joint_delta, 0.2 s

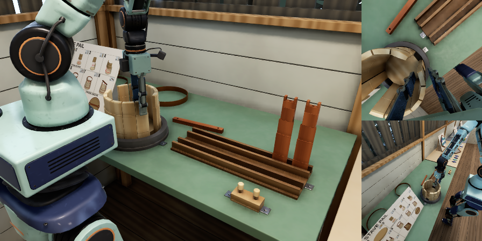R joints 39 38 61 134 -56 41 -91, 357 80 149, -1 -1 -100, -42 -91 1, 42. Torso joints 435. Base. Camera -274 -572 545, 71 54 -45, 60 -80 -1

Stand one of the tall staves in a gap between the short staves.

R504498504500503502497500 B500500500
